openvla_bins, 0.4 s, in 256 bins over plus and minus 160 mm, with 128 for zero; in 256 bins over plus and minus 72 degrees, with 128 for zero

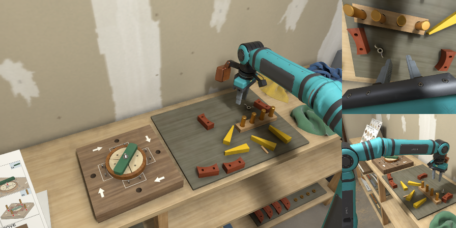R 307 -65 1195, 0 75 66, -68 49 -55, 35. Camera 1710, -1 -75 -67

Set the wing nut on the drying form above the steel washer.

155 128 152 128 116 117 82
